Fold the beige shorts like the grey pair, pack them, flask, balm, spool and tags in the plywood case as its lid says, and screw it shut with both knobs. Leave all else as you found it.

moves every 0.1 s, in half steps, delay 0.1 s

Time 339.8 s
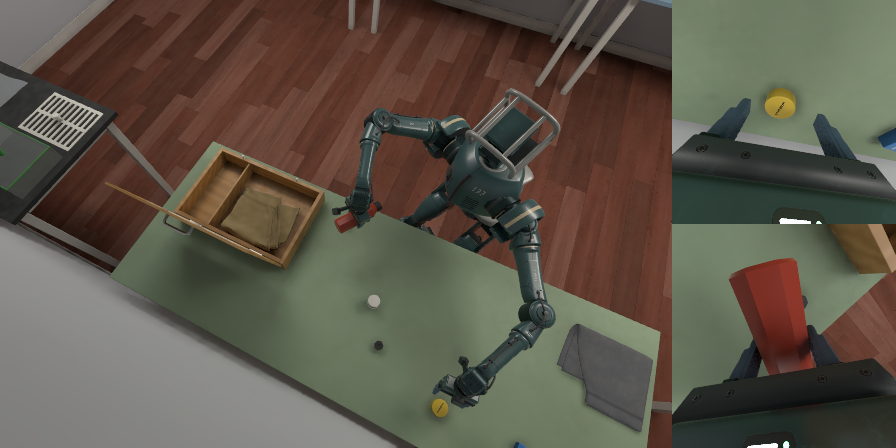C566 R513822400496600508452491587059e534759468 L592845237487595473590500457089e655794302

hold
hold
hold
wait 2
L499498498
hold
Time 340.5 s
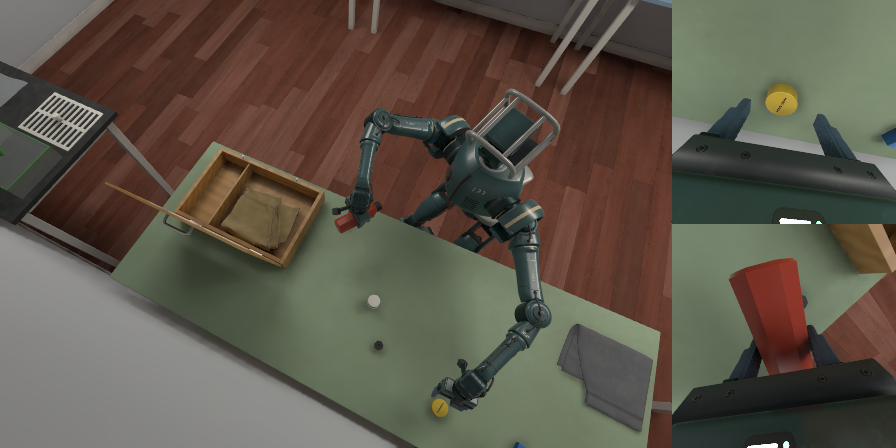C566 R513822400496600508452491587059e534759468 L591845237487595472590500457089e654794302

hold
hold
L499508498
L498516494500500500497
L495524489
L492530488
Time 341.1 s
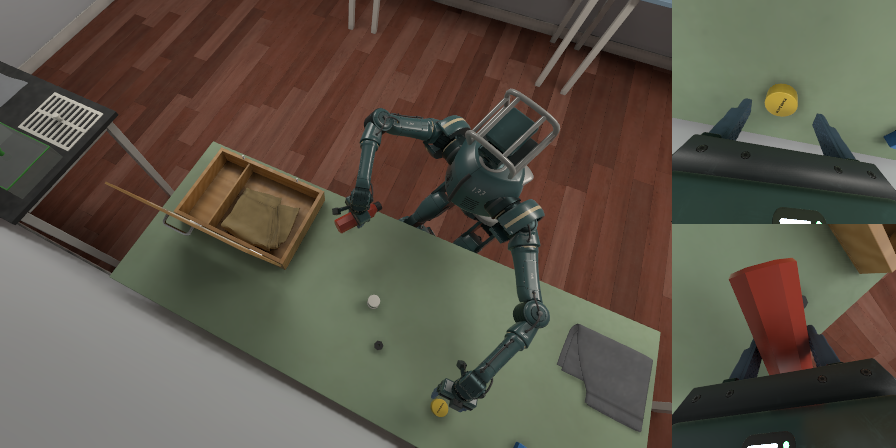C566 R514822400496600508452491587059e534759468 L590849235487595472590500457086e652795302

L491538486
L491540484
L491538486
L492534488500500500497
L495526489
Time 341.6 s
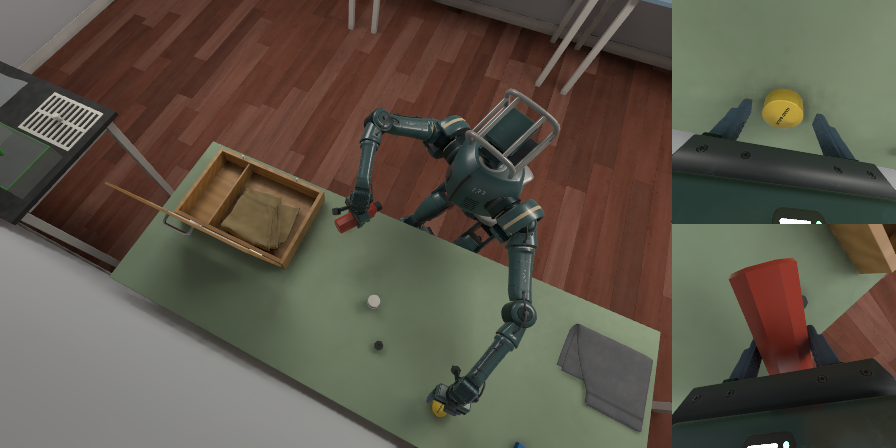C566 R513822400496600508452491587059e534759468 L588858231487595472590500457083e644800304

L498518492
L499508496
hold
L500500500
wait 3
L500500500500500500497
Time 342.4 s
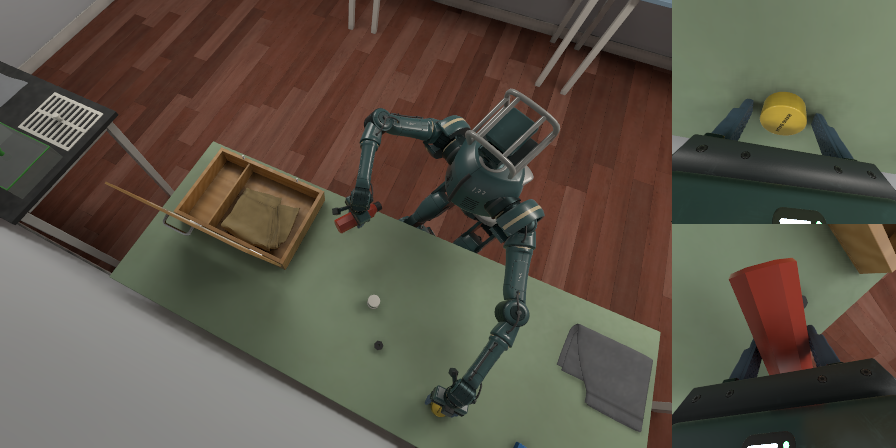C566 R513822400496600508452491587059e534759468 L588860230487595472590500457082e641801305

hold
L500500500500500500497
hold
L500500500500500500497
hold
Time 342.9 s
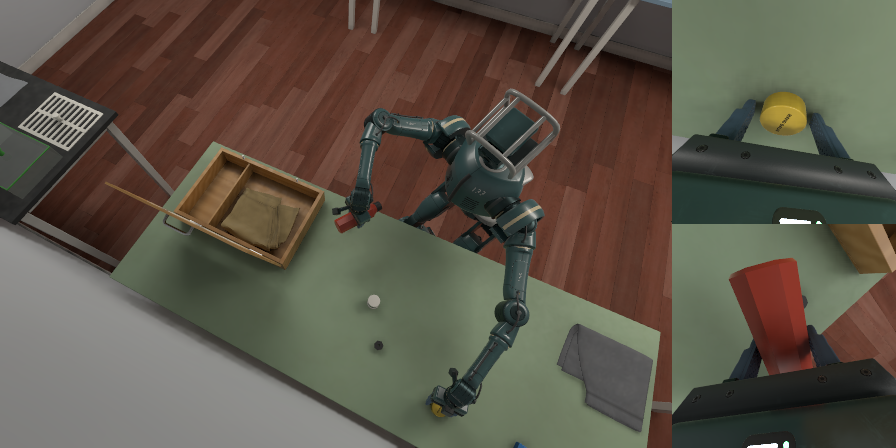C566 R513822400496600508452491587059e534759468 L588860230487595472590500457074e641801305

L500500500500500500497
hold
L500500500500500500497
hold
L500498500500500500497
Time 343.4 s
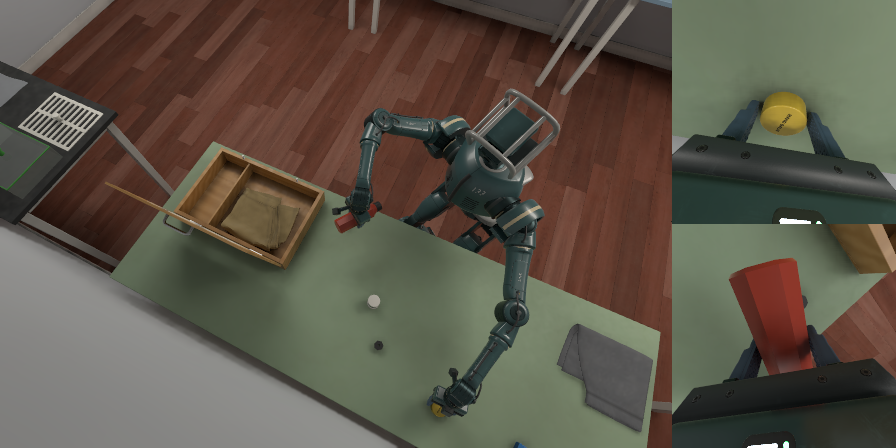C566 R513822400496600508452491587059e534759468 L588860230487595472590500457068e641801305

hold
L500500500500500500497
hold
L500500500500500500497
hold
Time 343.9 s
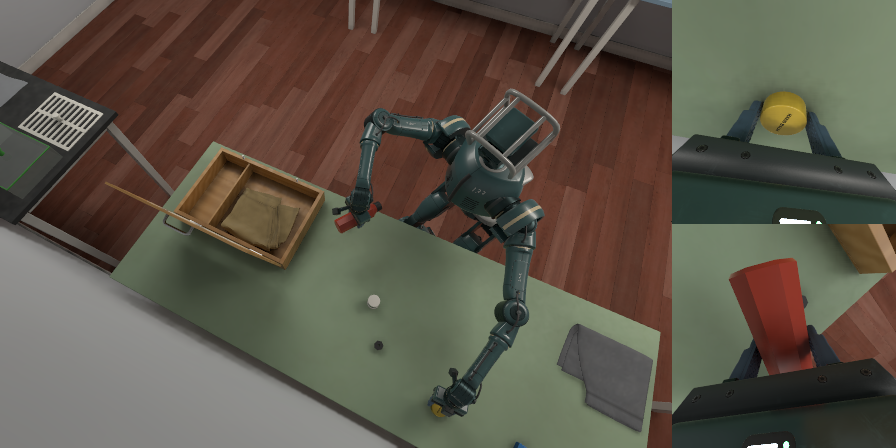C566 R513822400496600508452491587059e534759468 L588860230487595472590500457059e641801305

L500500500500500500497
hold
L500500500500500500497
hold
L500500500500500500497
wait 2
L503484503
L506464505
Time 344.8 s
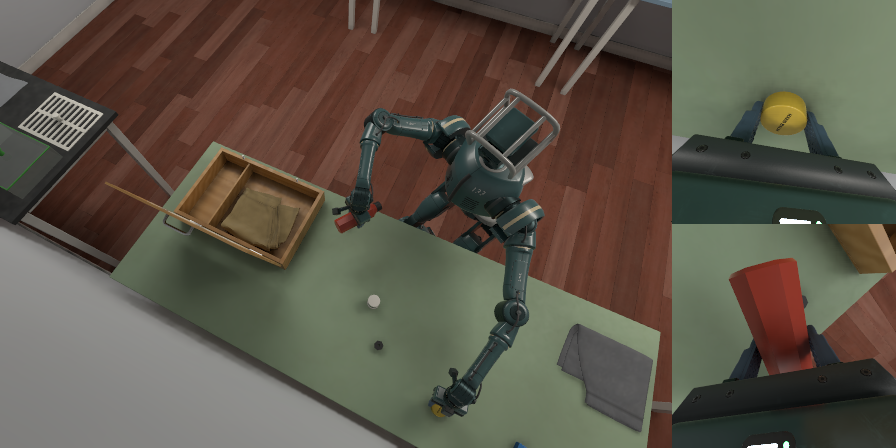C566 R513822400496600508452491587059e534759468 L588859231487595472590500457057e642800304

L507444510
L507434517500502500500
L505436524500512500500
L502444533501520502500
L502452539500526500500
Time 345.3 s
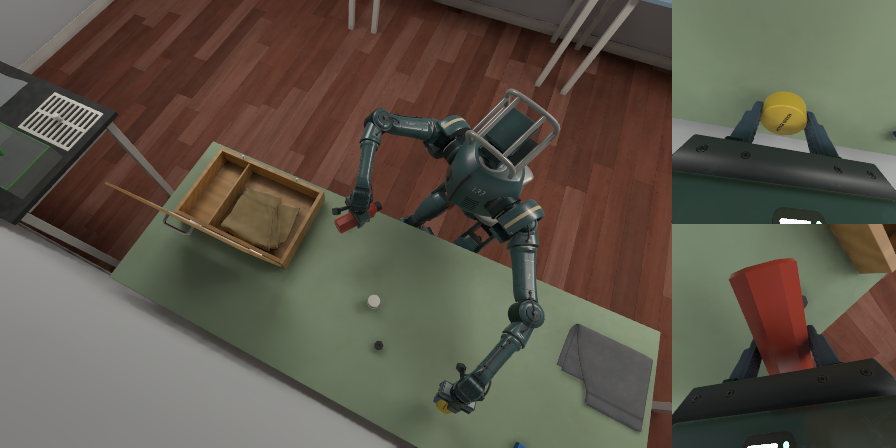C566 R513822400496600508452491587059e534759468 L589843236484595473586500450057e652795302

L501456544500530500500e543484497
L500460548500530500500e541482498
L502464552500530500500
L501466556500530500500
L501470558502530499500
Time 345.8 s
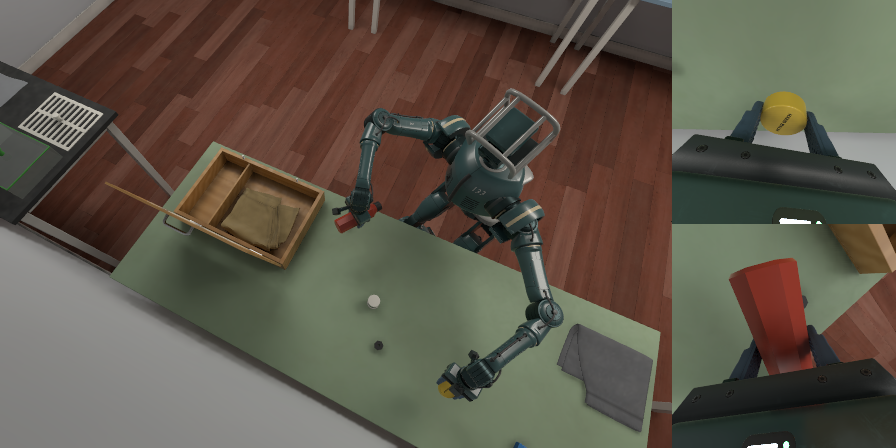C566 R513822400496600508452491587059e534759468 L590833250478595478569500427057e664791302

L501476558503530501500
L501480556500530500500
L501484556500530500500
L501486556500530500500
L499490557500530500500
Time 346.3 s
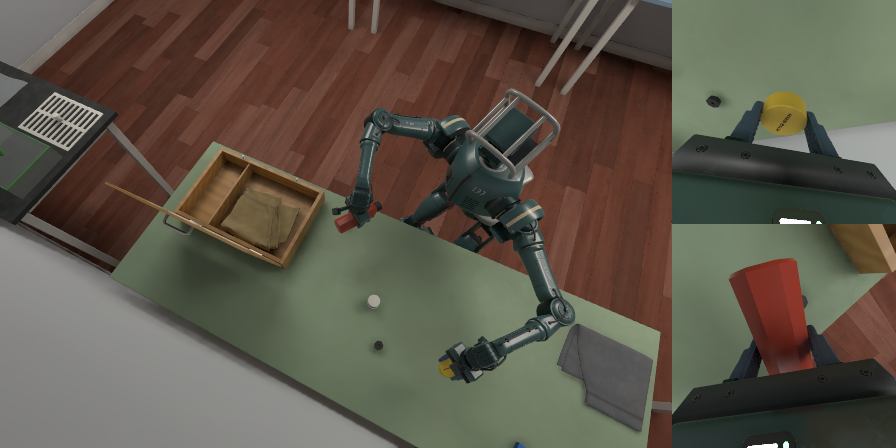C566 R513822400496600508452491587059e534759468 L590828266472595486545500411057e672791303

L497490558500530500500
L495490558502530499500
L495492556502530499500
L491492557500530500500
L489492558500530500500
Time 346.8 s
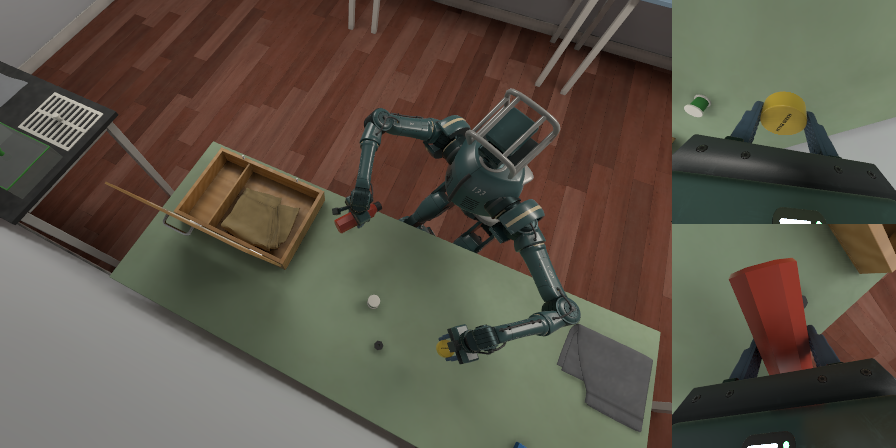C566 R513822400496600508452491587059e534759468 L588825283469595495515500401057e675791304

L487492559500530500500
L485494559500530500500
L484494562500530500500
Re500500500 L482492562502530499500e487492498
L479492561502530499500
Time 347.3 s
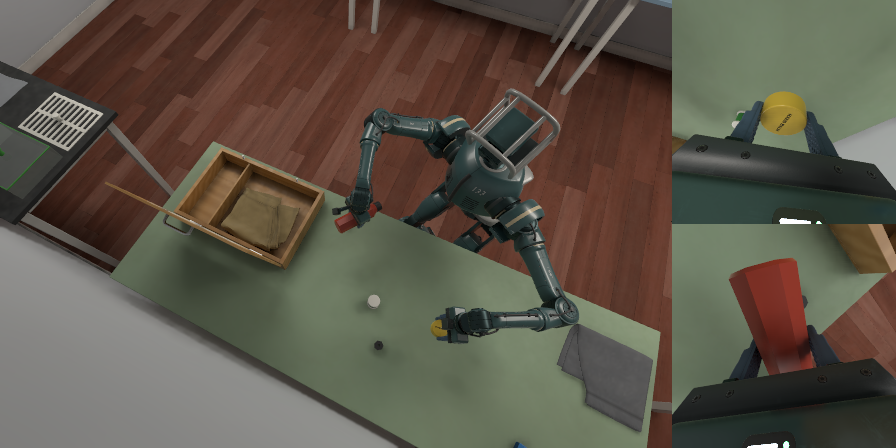C566 R513822400496600508452491587059e534759468 L584823298469595503489500401057e673790304

L479492561501530502500
L478494563501530502500
L475494562500530500500
L474496563500530500500
L474496565500530500500
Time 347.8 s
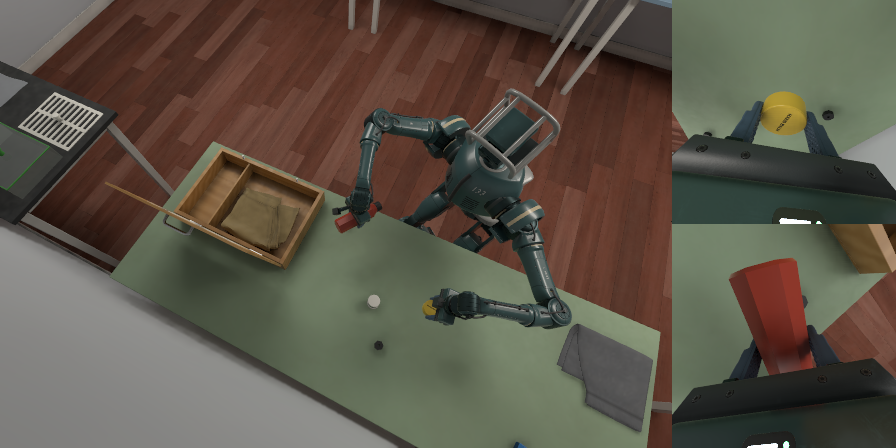C566 R513822400496600508452491587059e534759468 L577822316471595512461500408057e665790302

L472496565500530500500
L470494564500528500500
L468496565500528500500
L468496566501530502500e447492504
L466498567503530501500
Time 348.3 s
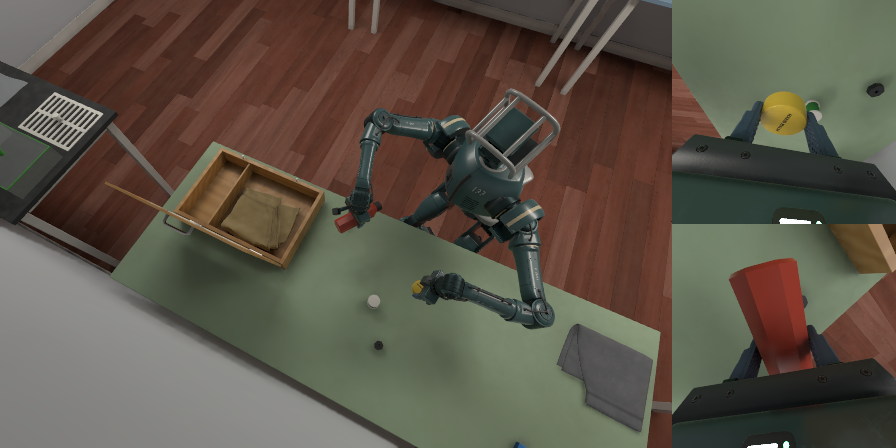C566 R513822400496600508452491587059e534759468 L568821336476595520435500424057e652789302

L466496567500530500500
L465498568500530500500
L465498568500530500500
L465498563500528500500
L468498558501524502500
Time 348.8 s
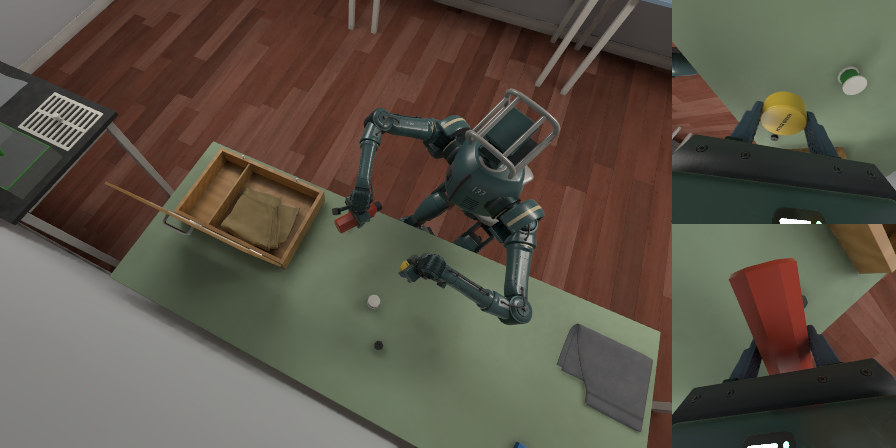C566 R513822400496600508452491587059e534759468 L559820352483595525418500443057e634789306

L474498546501520502500
L482500531500514500500e471490513
Re500500500 L492500515e485492507
L497498505
hold
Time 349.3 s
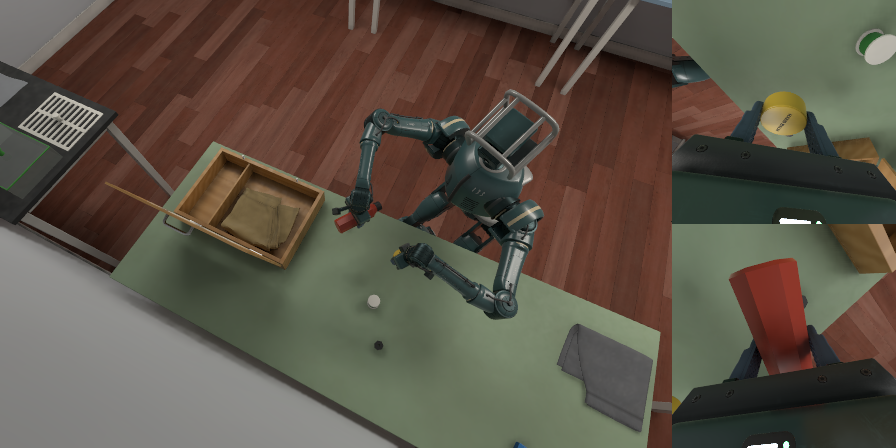C566 R513822400496600508452491587059e534759468 L555820360485595527412500452057e626788309

hold
B500500501
B500497507
B501492518
B502486532
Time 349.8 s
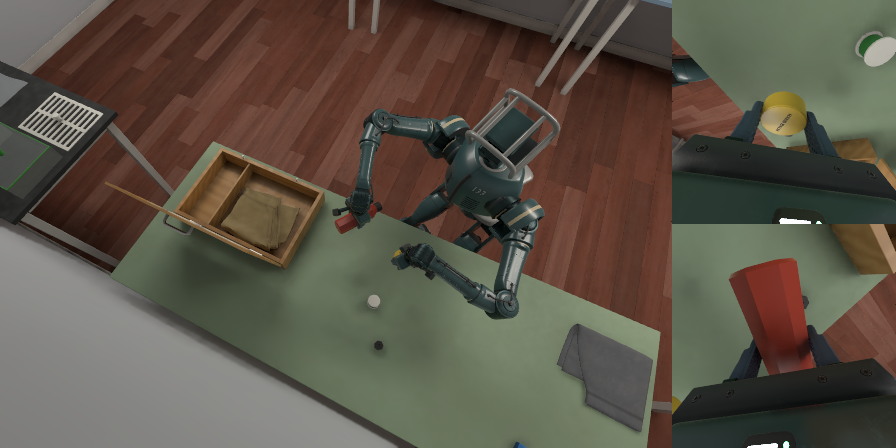C566 R514822398495600508450491586059e532759467 L557820359484595527413500450057e629788310

B502480544
B503475555
B504472563
B504470569
B504468573
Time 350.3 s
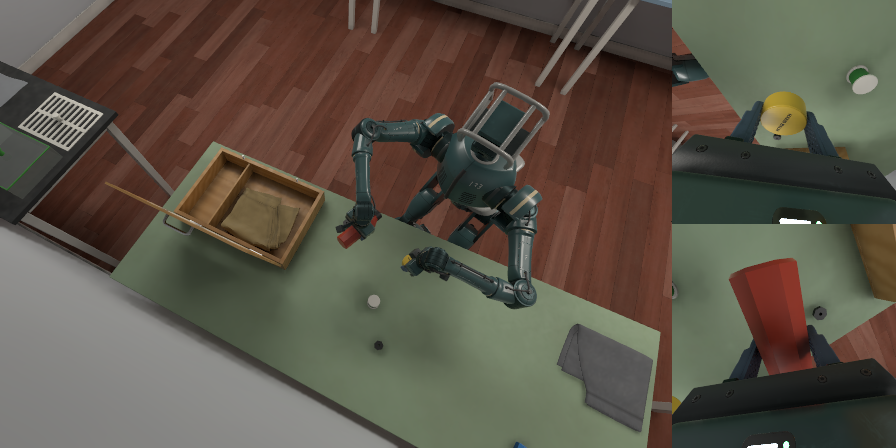C566 R516822382494600507432491573059e519759453 L566820353479595523426500433057e648788321

B505467574
B505468573
L500500500 B505470570
B504472564
B503475556
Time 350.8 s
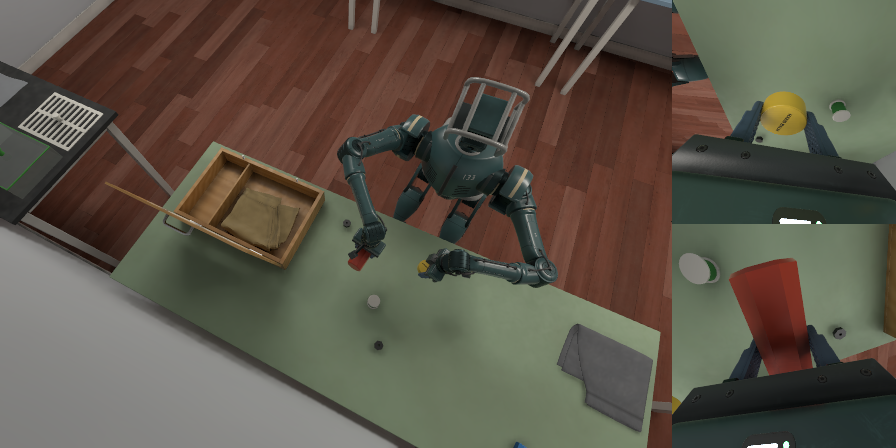C566 R524822363492600505415491552059e508759433 L580820348473595516447500415057e667788340

B502480545
B502485534
B501491521
B500496509
hold
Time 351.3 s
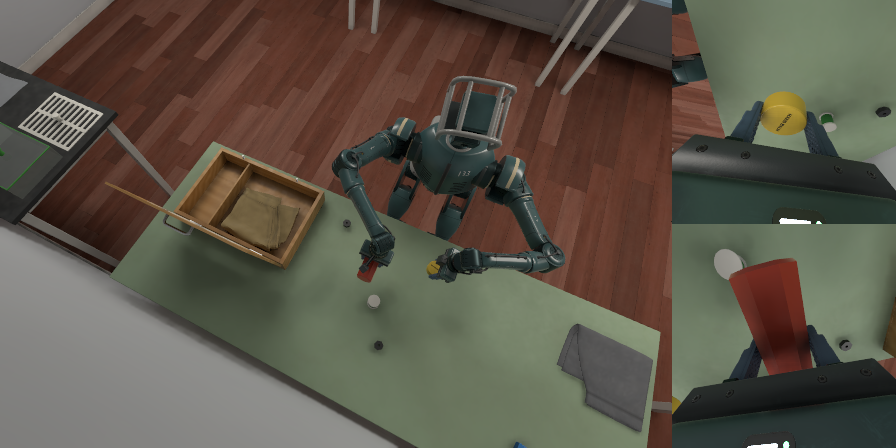C566 R528822356492600504410491542059e505759423 L586820348472595513457500410057e674788349

B500498499
B500496499
B500494500
B500492500
B500490501
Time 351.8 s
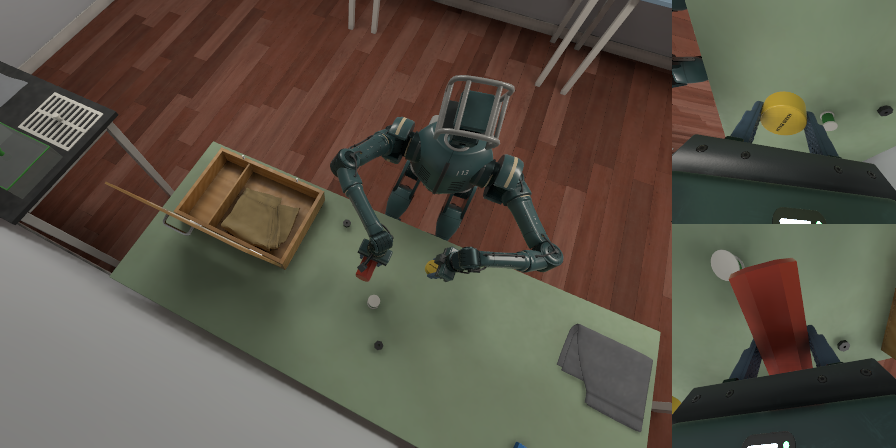C566 R526822357492600504410491542059e502759425 L584820349472595513457500410057e671788350

B500488501
B500486500
B500485500
B500483500
B500482500
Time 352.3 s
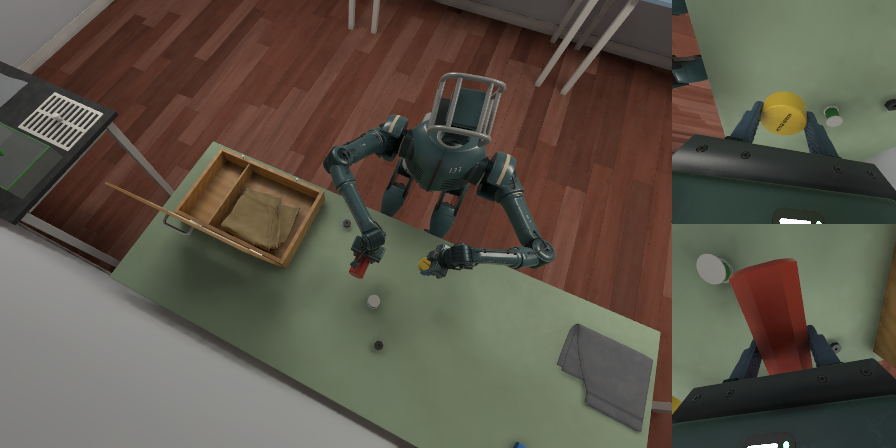C566 R519822361492600504410491542059e495759428 L577820352472595513457500410057e664788353

B500480500
B500479500
B500477500
B500476500
B499474501
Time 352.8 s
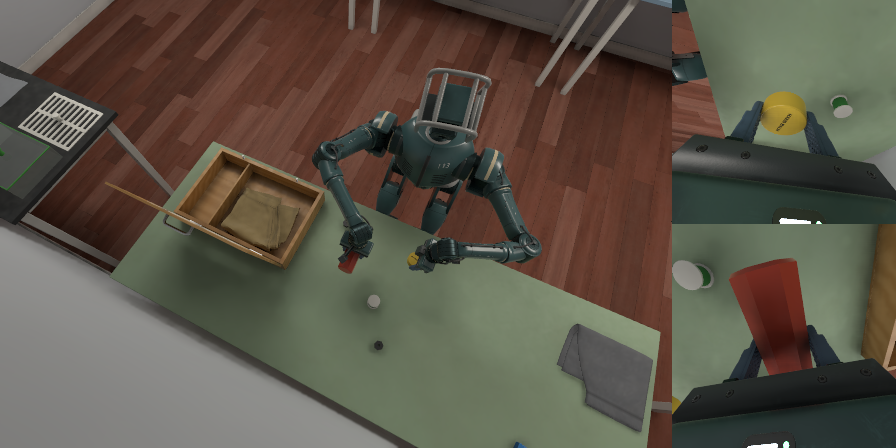C566 R508822366492600504410491542059e485759433 L566820358472595513457500410057e653788359

B499473501
B500472500
B500470500
B500469500
B500468500
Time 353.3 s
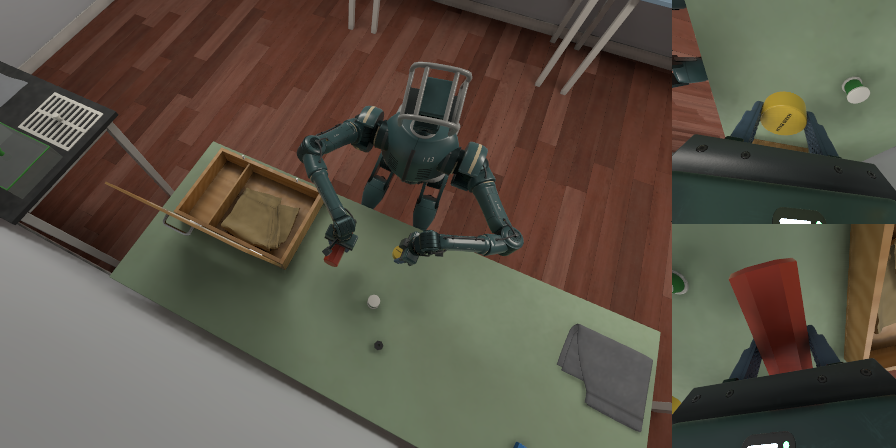C566 R494822373492600504410491542059e470759440 L552820365472595513457500410057e639788366

B500467500
B500466501
B500465501
B500464500
B499463500
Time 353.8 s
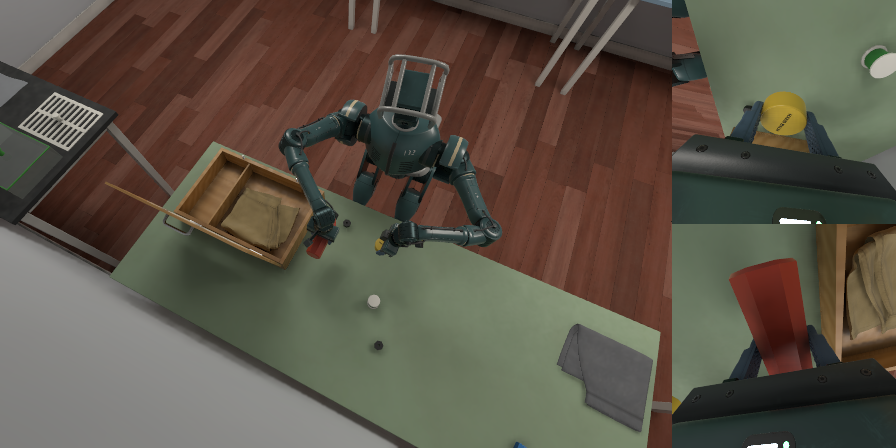C566 R477822381492600504410491542059e453759448 L535820373472595513457500410057e622788374

B499462500
B500462500
B500462500
B500461501
B500460501
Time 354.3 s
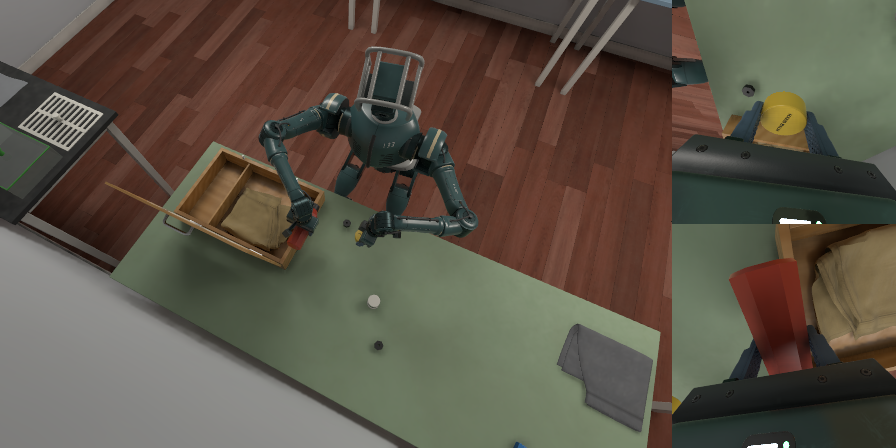C566 R458822390492600504410491542059e434759457 L516820382472595513457500410057e603788383

B500460500
B500460500
B500460501
B499460501
B499460500
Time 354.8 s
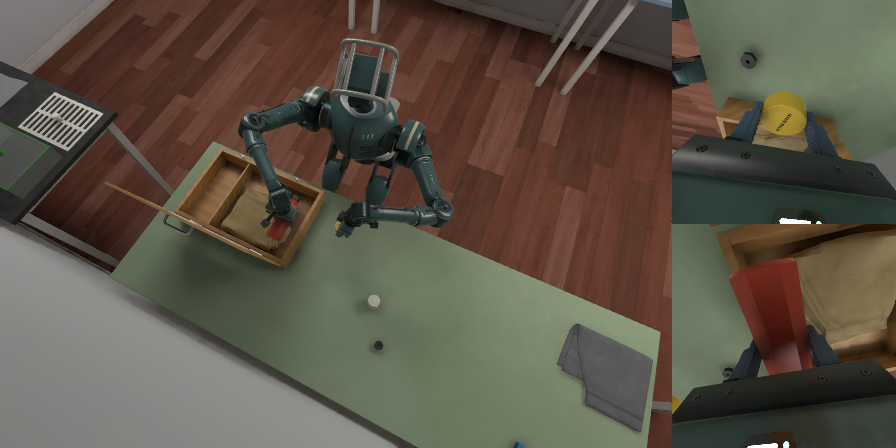C566 R438822399492600504410491542059e414759466 L496820391472595513458500409057e583788393

B500460500
B500460500
B500460500
B500460500
B500461501
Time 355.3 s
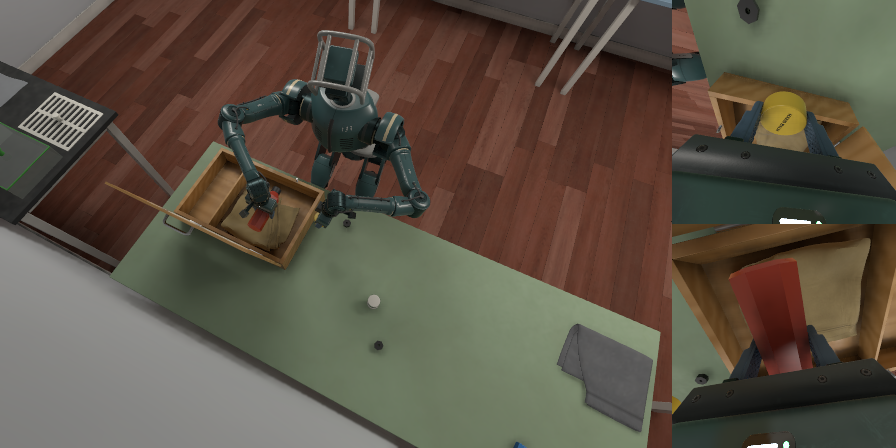C566 R418822409492600504410491542059e394759476 L476820401472595513458500409057e563788402

B500461501
B499462500
B499462500
B500463500
B500464501
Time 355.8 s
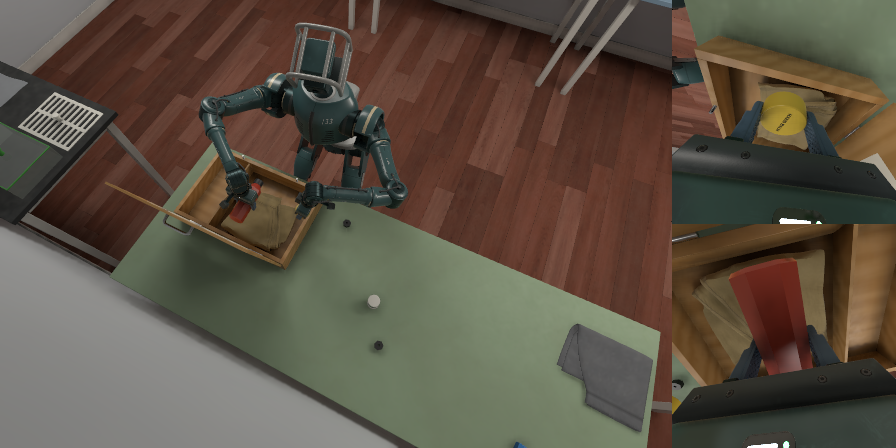C566 R399822418492600504409491542059e375759485 L457820410472595513458500409057e544788412

B500465501
B500466500
B500467500
B500468500
B500469500
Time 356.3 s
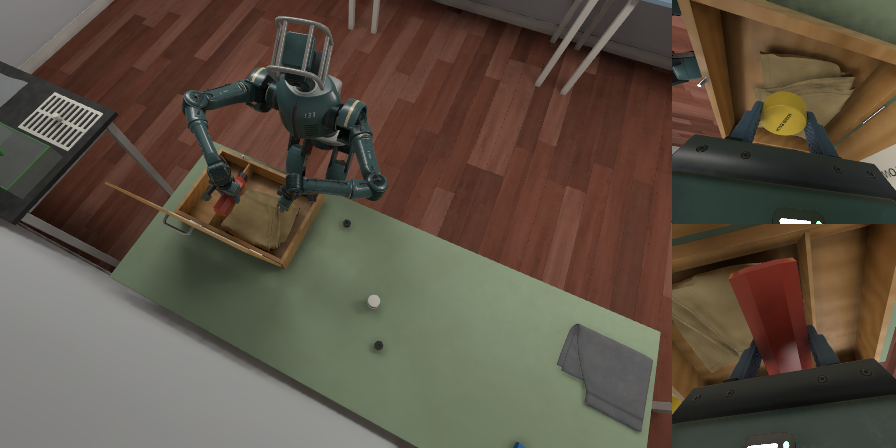C566 R383822426492600504409491541059e358759493 L440820418472595513458500409057e528788420

B500470500
B499471501
B499473501
B500474500
B500475500
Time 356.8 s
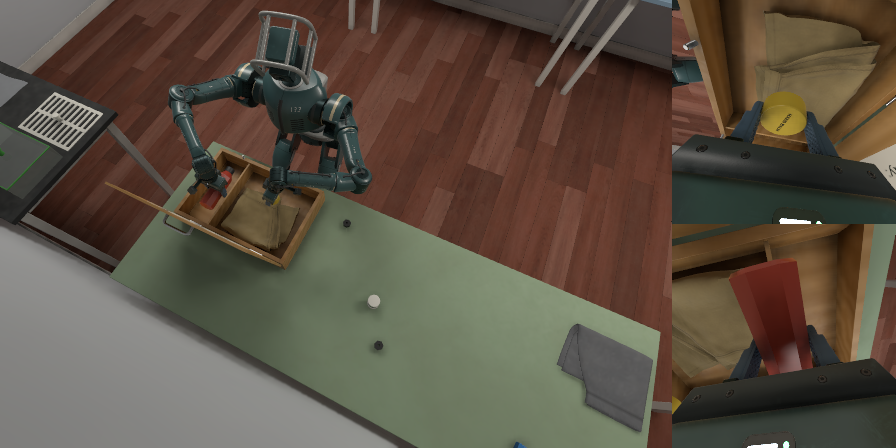C566 R369822432492600504409491541059e344759499 L426820425472595513458500409057e514788426

B500477500
B500479500
B500480500
B500481500
B500483500
